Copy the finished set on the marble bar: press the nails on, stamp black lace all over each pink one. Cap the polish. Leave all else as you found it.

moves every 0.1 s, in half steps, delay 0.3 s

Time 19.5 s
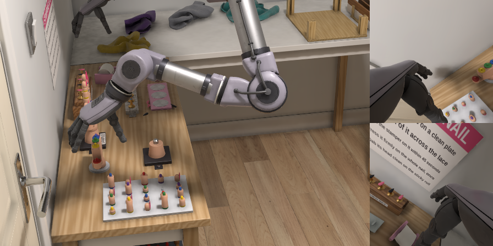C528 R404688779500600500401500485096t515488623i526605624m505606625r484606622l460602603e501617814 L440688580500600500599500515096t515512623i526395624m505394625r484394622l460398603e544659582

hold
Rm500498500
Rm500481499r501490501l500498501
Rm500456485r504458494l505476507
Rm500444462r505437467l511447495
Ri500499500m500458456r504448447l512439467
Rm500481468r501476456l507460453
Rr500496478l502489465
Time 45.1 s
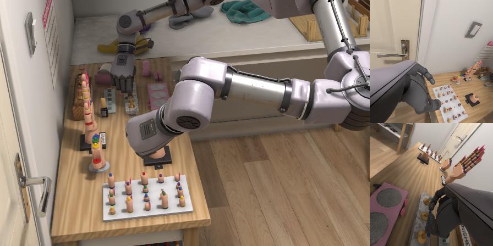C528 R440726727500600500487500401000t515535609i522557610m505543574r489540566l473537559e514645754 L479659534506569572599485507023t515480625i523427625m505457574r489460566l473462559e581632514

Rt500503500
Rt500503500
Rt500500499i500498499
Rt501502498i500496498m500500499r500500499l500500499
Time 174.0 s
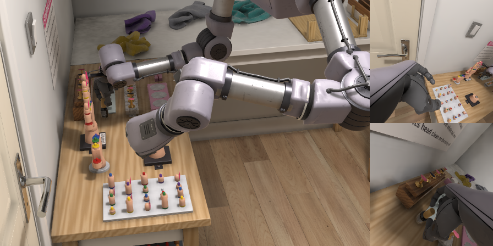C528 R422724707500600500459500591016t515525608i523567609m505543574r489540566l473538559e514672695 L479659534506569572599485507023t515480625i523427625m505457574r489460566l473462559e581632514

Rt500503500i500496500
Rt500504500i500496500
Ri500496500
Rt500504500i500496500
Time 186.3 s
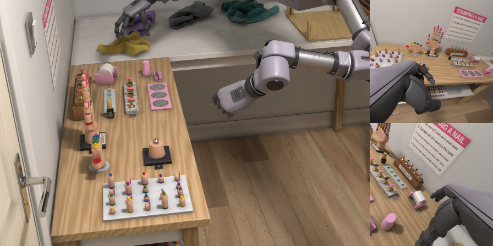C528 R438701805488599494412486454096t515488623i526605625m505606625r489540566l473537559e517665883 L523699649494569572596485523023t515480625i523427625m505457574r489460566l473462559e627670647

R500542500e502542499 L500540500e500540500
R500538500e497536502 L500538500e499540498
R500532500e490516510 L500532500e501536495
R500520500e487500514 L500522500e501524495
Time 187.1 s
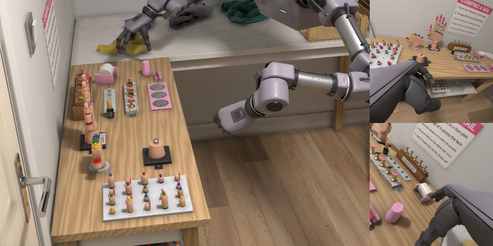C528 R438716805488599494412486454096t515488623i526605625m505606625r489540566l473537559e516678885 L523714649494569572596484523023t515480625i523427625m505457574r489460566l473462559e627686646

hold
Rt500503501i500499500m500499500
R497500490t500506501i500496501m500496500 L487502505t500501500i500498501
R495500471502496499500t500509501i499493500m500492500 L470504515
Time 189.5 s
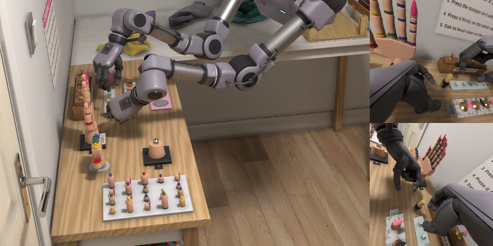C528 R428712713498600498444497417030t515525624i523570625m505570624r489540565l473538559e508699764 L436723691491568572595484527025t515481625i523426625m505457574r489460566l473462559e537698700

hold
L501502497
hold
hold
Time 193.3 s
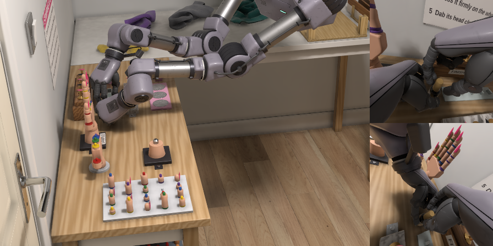C528 R426721704499600498445497416022t515528625i522564626m505565625r489540566l473538560e507695761 L426731702489569572595485529016t515474625i523430625m505457574r489460566l473462559e529689705

Rt500506499i499492499m500495499 Lt500498499i500501500
Rt500503499i500497499m500499499 Lt501486495i499511496m500500498r500500499l500500499
Rt501515495i499492497m500494497r500500498l500500499 Lt503474490i498523490m500500497r500500497l500500497
Rt503527489i499487494m500489495r500500497l500500497 Lt504465485i497531485m500500497
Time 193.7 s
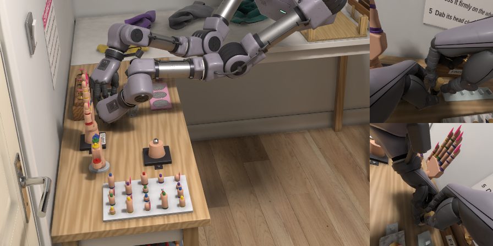C528 R426721704499600498445497416010t515534625i521557627m505560626r489540566l473538560e507695761 L426731702489569572595485529011t515471625i522435626m505457574r489460566l473462559e530689705

Rt504534483i499482491m500484492 Lt505467486m500500497r500500497
Rt504532484r500500497 Lm500500497r500500497l500500498
Ri499482492m500484492r500500497l500500498 Lm500500497l500500498
Rm500483492l500500498 Lm500500497r500500497l500500498
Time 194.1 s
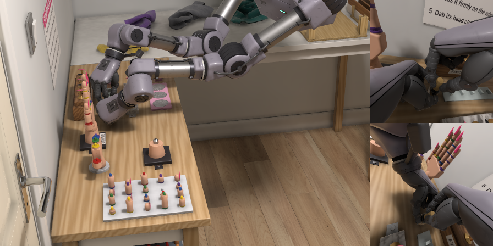C528 R426721704499600498445497416006t515536624i521555626m505559625r489540564l473538558e507695761 L426731703489569572595485529007t513468624i522436625m505456571r489460563l473462557e529689705

Rr500500497l500500498 Lm500500497r500499497l500500498
R500498500500496500500l500500498
R500500500500476500500 Lt507469486m500500497r500499497l500499498
R499500503500452500500t503531485m500483491r500501497l500501498 L500500500500500500500
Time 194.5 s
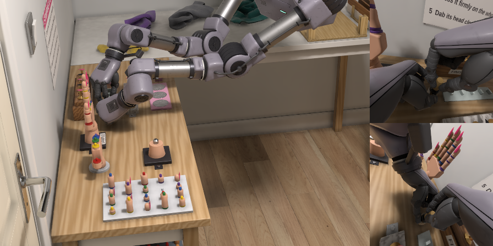C528 R426721704499600498445497416005t516537624i521555626m505559625r489540561l473538555e507695761 L426731703489569572594485529007t513468624i522436625m505456568r489460560l473462555e529689705

R498498504500440500500 L500500500
R498498504500438500500 Lm500499498r500499499l500499498
R499500503500436500500i498481491m500484492r500501499l500501499
R499498503500436500500
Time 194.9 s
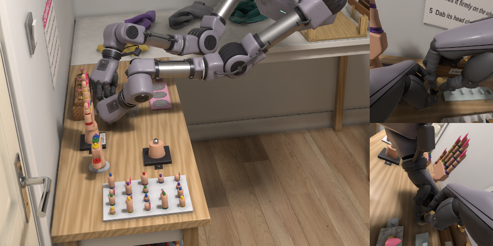C528 R426721704499600497465497406005t517537624i521555626m505559625r488541558l473538553e503694762 L426731702489569572594484529007t514468624i522436625m505456564r488458557l473461553e529689705

R499498503501438497500
R499500503501440497500t498529485i498480491r500501499l500501499
R501498502499460498500
Rt495529486
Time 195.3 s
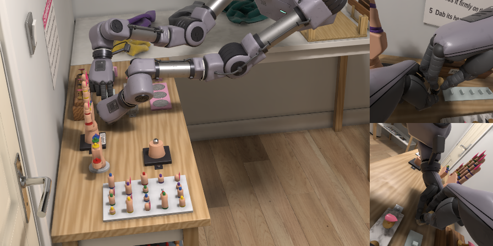C528 R426721704500600498510498400003t520538624i521556626m505557625r488542556l472539552e493686765 L426731703489569572594484529008t515469624i522436625m505455563r488457556l472460551e530689705

hold
hold
hold
Rt495529486
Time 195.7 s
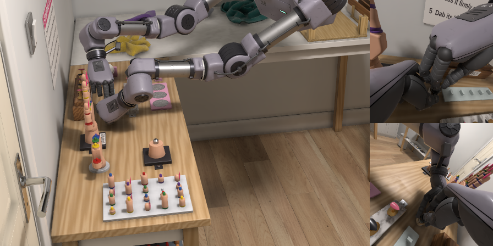C528 R426721704501600497532497405003t520539624i521556626m505557625r488543556l472540551e485674765 L426731703489569572594484529008t516469624i522437625m505455563r488457556l472460551e530689706

hold
hold
Rt500522490i499490495m500485493
Rt502507498i500505502m500492497
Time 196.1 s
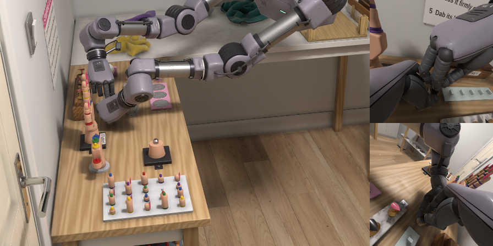C528 R426721705501600497532497405003t515538624i521553625m505559626r488543556l472540551e485674765 L426731702489569572594485529008t515469624i522436625m505455563r488457556l472460551e530689705

Rt503498500i501510504m500497499
Rm500498499
Rt503498500i501509503
Rt502499500m500498499
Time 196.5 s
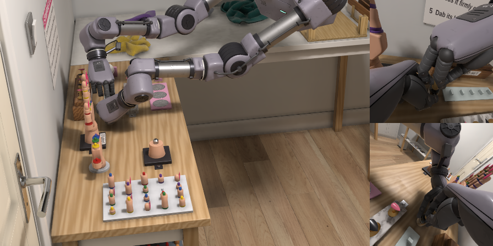C528 R426720704501600497532497405000t512539624i520545622m505563627r488543556l472540551e485674765 L426731702489569572594484529008t514468624i522436625m505455563r488457556l472460551e529689705

Rt501497500i501509502m500500499
Rt500494500i501515502m500503498r500499503l500499502
Rt500492501i502517502m500505498r500499505l501498505
Ri502519501r500499505l501497506
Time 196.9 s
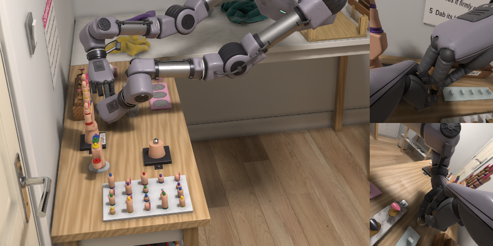C528 R426720705501600497532497405006t515536624i521550623m505565627r488543556l472540551e485674765 L426731702489569572594484529007t514468624i522436625m505455563r488457556l472460551e529689705

Ri501511501m500502500r500499505l500499505
Ri500501500m500498500r500499505l500500504
R500498500500502500500i500495500r500499504 Lt506476491i498524490
R499484498500510500500i499494500m500497501r500499503 Lt502492498i499509498
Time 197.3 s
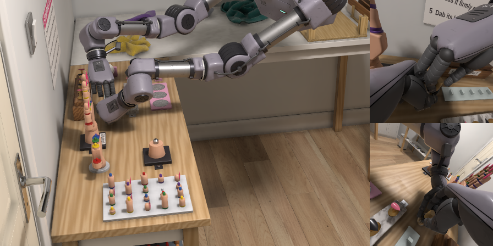C528 R426720705501600497532497405026t515529624i522569625m505570625r488542560l473537556e485674765 L426731702489569572594484529007t513468624i522436625m505455563r488457556l472460551e530689705

R500470500500520500500t500497500i500499500m500501501 Lt500501500i500499500
R498468508500532500500i500502500
R495476524500546500500
R489486545502564499500 Lt500500499i500500499
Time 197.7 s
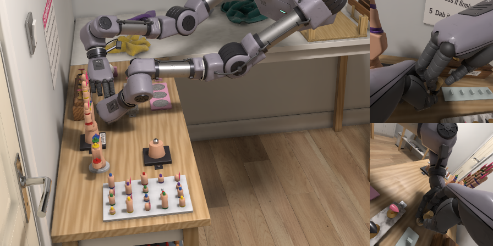C528 R426718704501600497527497404024t515528625i522566625m505567625r489540565l473538559e486675765 L426731702489569572594485529009t513469624i522435626m505455563r488457556l472460551e530689705

R486494564502580499500 L500498500t500503500i500498500
R484498573500588500500 L501486486t501509500i501493500m500501503r500501503l500501502
R484498576501590502500 L505472469t502511500i501491500m500501507r500502506l500501504
R483496574501594502500 L526464453t502508500i501494500m500501509r500503507l500501504
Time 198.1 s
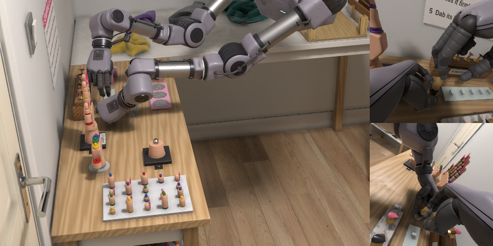C528 R424713711500600498488498401029t515525625i522569625m505569626r489540566l473538559e492687767 L426731702489569572594484529011t512471624i522433625m505455563r488457556l472460551e530689705

R483496574500594500500 L549466444t501503500i500499500r500501506l500501505
R484498573502592499500 L577478445502502499500t501500501m500500504r500500504l500501505
R482498577503594501500 L593484449m500500503r500500503
R481496575503594501500 L601488451500504500500i500501500
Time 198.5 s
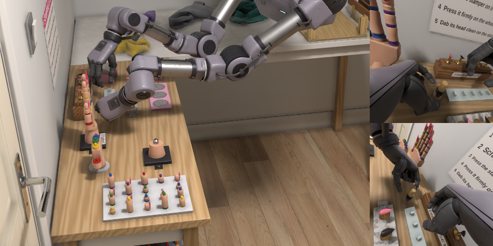C528 R420712727498600497429497430029t515525625i522569625m505569626r489540566l473538559e503701770 L429725695489569572594485529025t514481624i523425625m505457570r489460562l473461555e531690703

R483496572502590499500 L601490451l500500501
R481496571503590501500 L602490448
R482496566503582501500 L600490449502504499500
R488498551504562500500 L600490449
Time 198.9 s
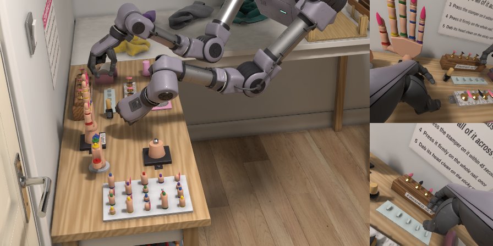C528 R417712743498600499401498490029t515525625i522569625m505569626r489540566l473538559e508704770 L449722685490569572595485528023t515480625i523427625m505457574r489460566l473462559e542703699

R491498533503542498500 L600490449
R496498514502520499500 L600490449502504499500
L600490449
L604490447
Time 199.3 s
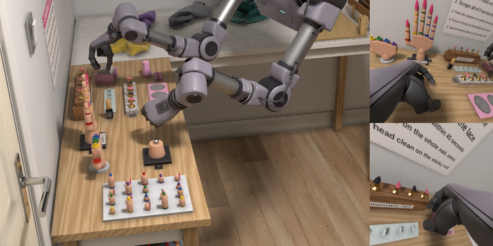C528 R414711756497600501409497541029t515525625i522569625m505569626r489540566l473538559e505702771 L470719674491569572595485527023t515480625i523427625m505457574r489460566l473462559e558713690

L602490448502502499500
L600490449502504499500
L600490449
L600490449
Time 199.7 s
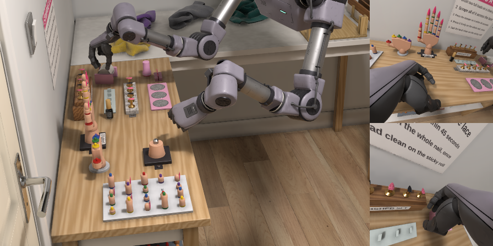C528 R414711757498600501411497546029t515525625i522569625m505569626r489540566l473538559e504701771 L492717664492569572595485525023t515480625i523427625m505457574r489460566l473462559e580715675

R500502500 L595490452500502500500
L577490461
L551492473
L524496486503502501500
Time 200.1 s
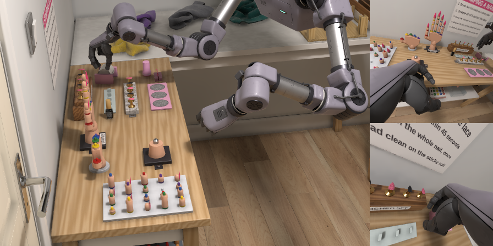C528 R414711757498600501411497546029t515525625i522569625m505569626r489540566l473538559e503701771 L513715654493569572596484524023t515480625i523427625m505457574r489460566l473462559e610704656

hold
L500500500500500500500
hold
hold
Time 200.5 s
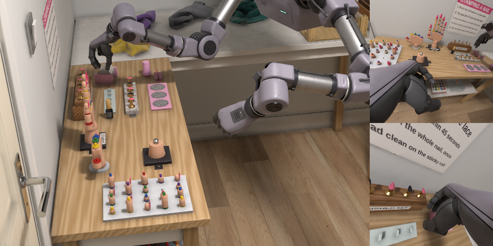C528 R414711757498600501411497546029t515525625i522569625m505569626r489540566l473538559e503701771 L523714649494569573596485522023t515480625i523427625m505457574r489460566l473462559e627687646

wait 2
R500498500
R500490500e500490500 L500492500e498492501
R500476500e500476500 L500476500e498478501
R500460500e500462500 L500460500e500462500
